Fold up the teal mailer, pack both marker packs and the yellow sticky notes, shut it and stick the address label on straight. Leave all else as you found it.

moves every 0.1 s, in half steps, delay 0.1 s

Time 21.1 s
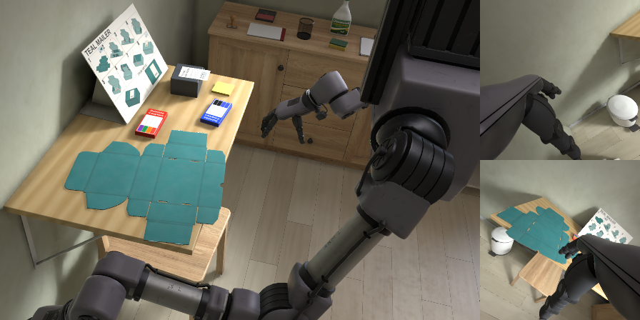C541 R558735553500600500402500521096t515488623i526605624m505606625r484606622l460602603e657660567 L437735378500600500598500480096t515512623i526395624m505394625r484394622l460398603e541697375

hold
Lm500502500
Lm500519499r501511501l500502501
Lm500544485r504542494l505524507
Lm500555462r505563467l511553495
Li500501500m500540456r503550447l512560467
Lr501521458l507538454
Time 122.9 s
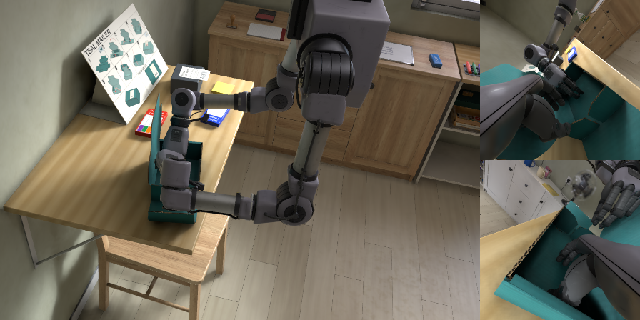C541 R478782563493600500496499400057t515511624i524582625m505583625r489540566l473538559e556727598 L473760525471593524494523403034t515477624i523429625m505429625r489460566l473462559e559726475

hold
Ri500504500 L510482467493498491500t500502500i500499500m500499500
L520468435483498481500
L525486415478496477500m500499500
L526518418477494475500
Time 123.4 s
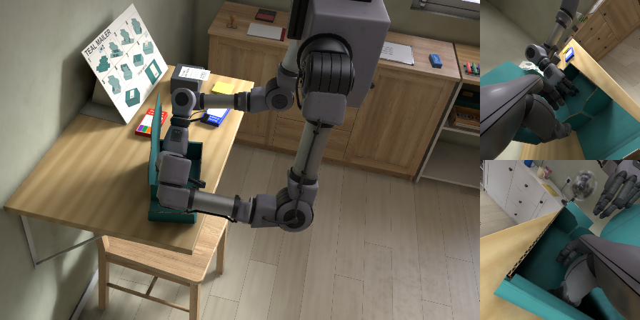C541 R478782563493600499496499400057t515511624i524582625m505583625r489540566l473538559e556727598 L476756516479596516497516401036t515479624i523428625m505428625r489460566l473462559e558725468

Rt500498501i500504501 L525548426478494477500
L520566439483496483500
L516570461489498490500
L506556483493498495500t500498500i500501500m500502500
L501530503t500495500i500504500m500505500
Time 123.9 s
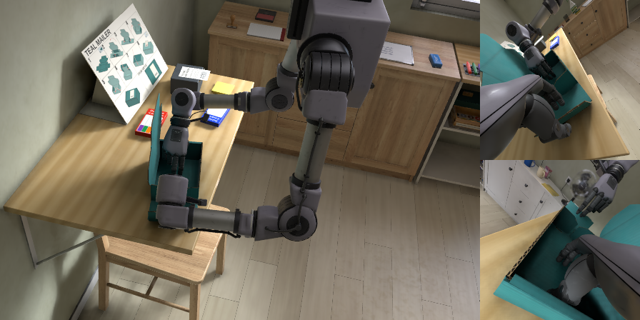C541 R478782563493600500496499400057t515511625i524582626m505583625r489540566l473538559e556727598 L482770500494600501502501400036t515479624i523428625m505428625r489460566l473462559e558722459

L500510511t500492500i499508500m500508500
Rt499497500 L501498515t500490500i499510500m500505500
L502496513t500497500i500504500m500505500
Ri500505500 L501498509t500497500i500504500m500505500
Lt500500499i500501500m500501500
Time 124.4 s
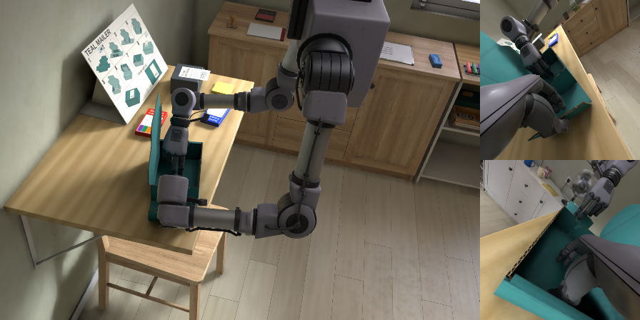C541 R478782563493600500496499400057t515511625i524582626m505583625r489540566l473538559e556727598 L482772503494600500503500400019t515470624i522437625m505436625r489460566l473462559e559723462

Lt501495499i500503500m500501499r500500499l500500499
Lt501492498i500503499m500502498r500500497l500500497
Lt501489497i500505498m500504498
Rt499496499 Lt501491497r500500497l500500497
Lt501492498i500504499m500504499r500500497l500500498
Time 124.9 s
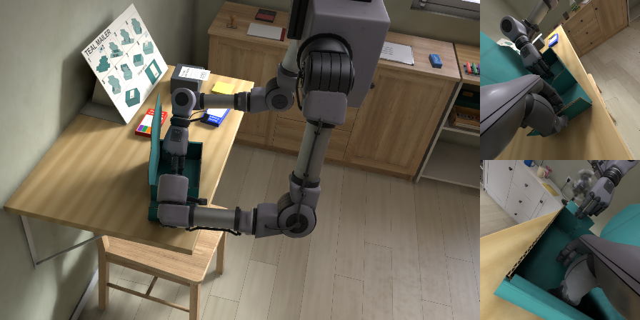C541 R478782563493600500496500400057t515511625i524583625m505583625r489540566l473538559e556727598 L482772503494600500503500400006t516462622i521442624m505440623r489460563l473462557e559723462

Lr500500497l500500498
Rt499497500 Lr500500497l500500498
Lt500496499i500504500m500502500r500499497l500499498
Rt499497501 Lt500495498i500504499m500503499l500499498
Li500505499r500499498l500499498
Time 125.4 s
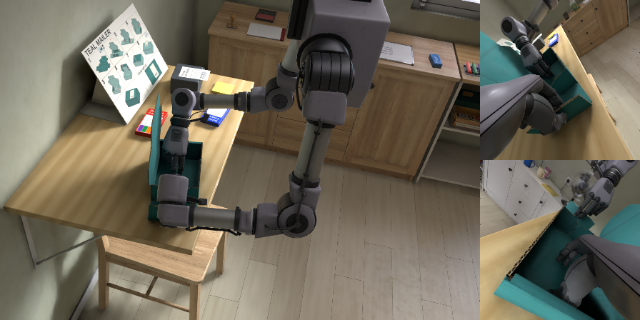C541 R478782563493600499496499400057t515511624i524582625m505583625r489540566l473538559e556727599 L482772503494600500503500400000t516459622i521444624m505443623r488459558l473462553e559723462

Lt501494498m500503499r500499498
Ll500499499
L500498500t501493498r500499499l500499499
L501486504r500499499l500499499
Rt499496500 L501472509
L502462513t501493498i500505498m500503499
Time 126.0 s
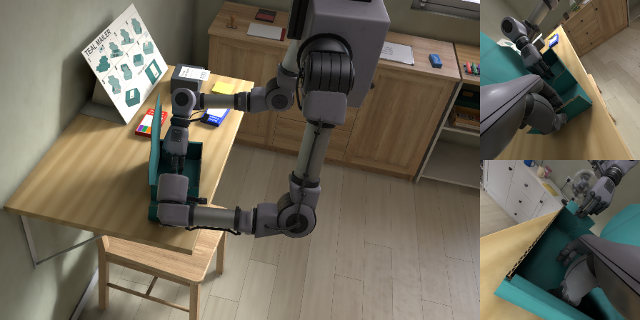C541 R478782563493600500496499400057t515511624i524583625m505583625r489540566l473538559e556727598 L482771503494600500503500400000t516459622i521444624m505444623r488458556l472460551e558723462

Ri500505500 L499458519
L499454527496500499500m500504499
Ri501506501 L500452534492500497500t501493497i500506498
L501456545492500499500t501492497
L499462549492500499500m500504498
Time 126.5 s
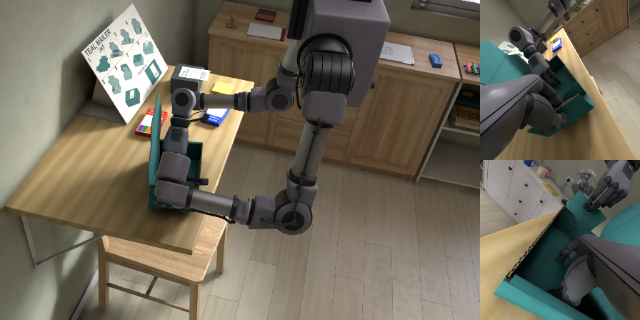C541 R478782563493600500496500400057t515511624i524583625m505583625r489540566l473538559e556727598 L482760510495600497503497400000t516458622i521445624m505444624r488457556l472460551e556724466

L500470553492498499500
Rt499496500 L501476556492498499500
L500482553492500499500
L498490546492500499500t501494498i500504499m500503499
L500496528494500500500t500498500i500501500m500501500
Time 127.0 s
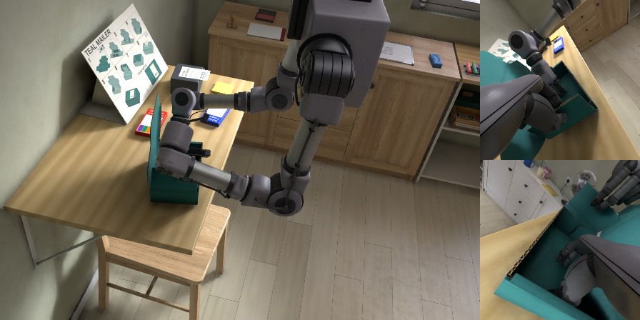C541 R478782563493600499496499400057t515511624i524583626m505583625r489540566l473538559e556727599 L482753524495599489504489401000t515459622i521445624m505444624r488457556l472460551e553727485

Lt500500499i500499500m500499500
Lt500500499
Lt500500499i500499499m500499499
Ri501506499 Lt500501500i500499500m500499500
Lt500503500i500497500m500497500
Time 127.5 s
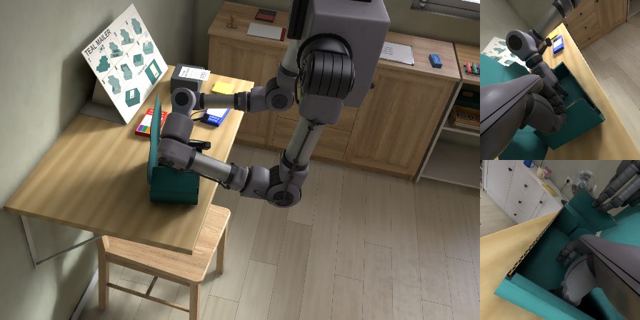C541 R478782563493600499496499400058t515511624i524583626m505583625r489540566l473538559e556727599 L482752527495599486504486401003t515461622i521443625m505442624r488457556l472460551e553727490

Lt500507501i501494501m500494501r500501503l500501502
R504520501 Lt500508502i501494501r500502506l501502505
Li500495501m500496501r500502508l501502505
Rt498496501i500505501 Lt500504501m500498500l500501505
Lr500500504l500500504
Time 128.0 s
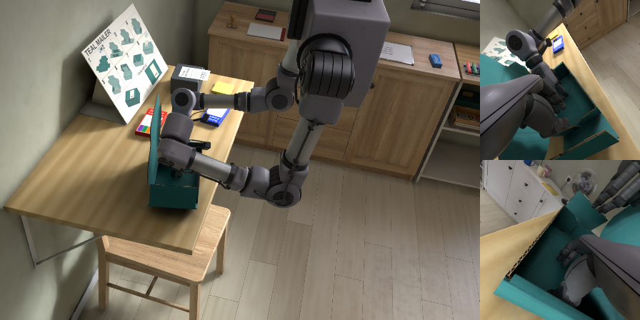C541 R478782563493600500496500400058t515510624i524584625m505583625r489540566l473538559e556727598 L482752527495599486504486401017t515468624i522437625m505436625r489459561l473462555e553727490

L501498496502500501500t500502500
Rt498496500 L501494479509500499500t500505500i500496499m500496500r500500502
Rt499501499i500499500m500498500 L504488459518502498500t500507500i501493499m500493500l500500501
Rt500507499i500495500m500496500r500500498l500500498 L504484448522502499500i501494500
Rt501514499i499492500m500493499r500500497 L505484451524500498500t500504500
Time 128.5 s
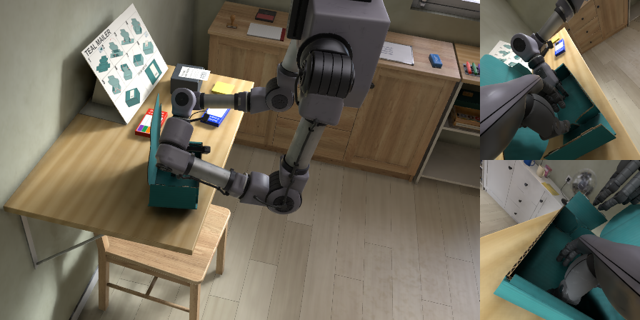C541 R478782563493600500496500400058t515511625i524583625m505583625r489540566l473538559e557727598 L482751523496600493503493400027t515474624i522432625m505432625r489460566l473462559e553727482

Rt500512499i500494500m500496499l500500497 L503488450527500497500
Rt500509500i500495500m500499500r500500497 L504494448527498497500
Rt500506500i500496500m500503501r500500497l500500498 L503498446529498498500
Rt500503500i500497500l500500498 L503500450529498496500
Rt500502500m500503500r500501498l500501498 L500512453529500498500m500501500
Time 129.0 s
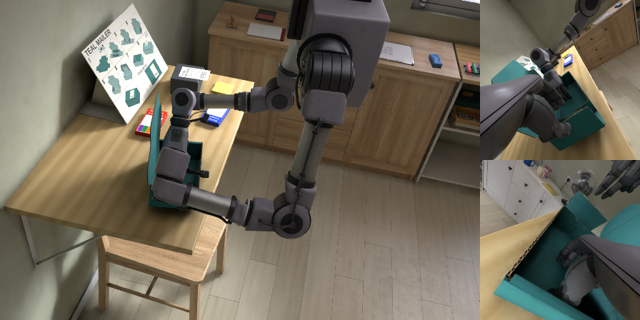C541 R478782563493600500496500400053t515512624i524583625m505578625r489540561l473538556e557727598 L483748510498598517504517402034t515478624i523429625m505428625r489460566l473462560e555721459

Ri500498500r500501500l500501500 L498526452528500500500
Rt500501500m500502500r500501501 L499534457527500501500
Rr500500502l500500502 L498532459525500503500
Rr500500502 L499520474516498502500
Ri500499501r500499502l500500502
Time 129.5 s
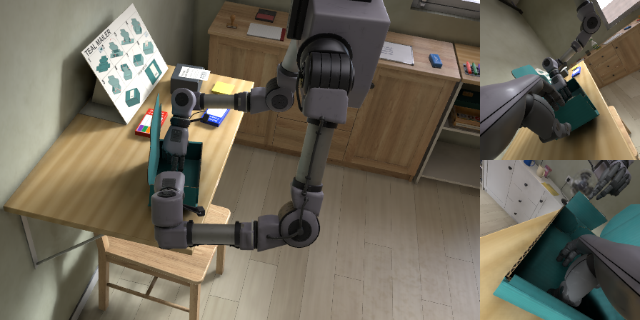C541 R478782563493600500496500400056t515512624i524583625m505582625r488541561l473538555e557727598 L482753499498590543504543410034t515478624i523429625m505429625r489460566l473462560e558718450

Rt500501500
Rr500500502
Rl500499501 L502504501m500499500
Rr500500501 L501514503
L500526506502502501500
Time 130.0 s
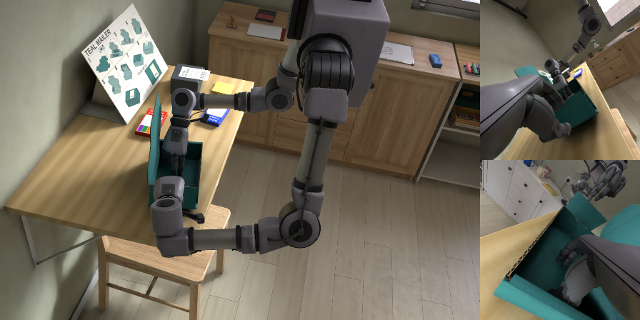C541 R478782563493600499496499400056t515512624i524583625m505582625r489541564l473538557e556727598 L482754498498589545504545411034t515478624i523429625m505429625r489460566l473462560e558718450

L499532508
L498532510503500499500t500502500i500497500m500498500
Rt500500501m500501500 L498528523503500499500t500503500m500497500
L500520536504500501500t500502500i500498500m500498500
L500512536t500504500i500496500m500496500
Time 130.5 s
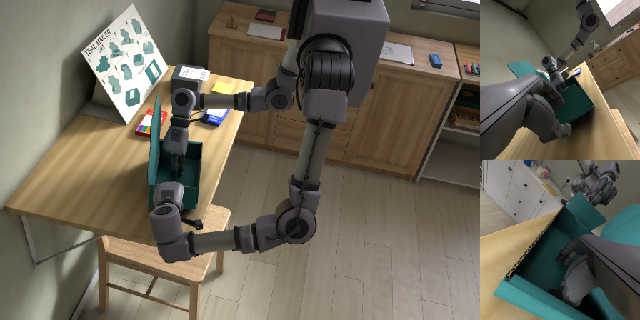C541 R478782563493600499496499400056t515512624i524583625m505582625r489540564l473538558e556727598 L482762501498588547504547412037t515479624i523427625m505427625r489460566l473462560e557720455

Rr500500501l500500501 L502506529t500505500i500495500m500495500
L502502524501500498500
L502502524503500499500t500501500i500498500m500499500
L500502523504500499500t500503500i500496500m500498500
L502504524506500500500t500505500i501493500m500496500
